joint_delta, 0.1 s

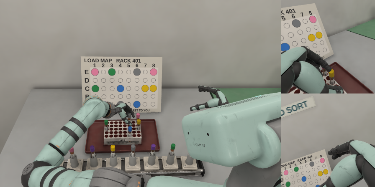R joints 49 15 -30 136 45 -105 136, 412 46 392, 30 88 -37, 95 -26 16, 81, tips 13 -10 103, 18 89 104, 3 90 105. L joints 18 59 -8 106 97 -65 50, 485 279 172, -1 -63 -78, -100 3 -1, 22, tips 13 -15 105, 13 -63 106, 5 -36 61. Torso joints 326. Camera -219 154 883, 78 10 -62, 17 -98 5

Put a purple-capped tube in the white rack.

R502499501500502498501500 L493524505564489489566501t500500500i500500500m500500500 T499
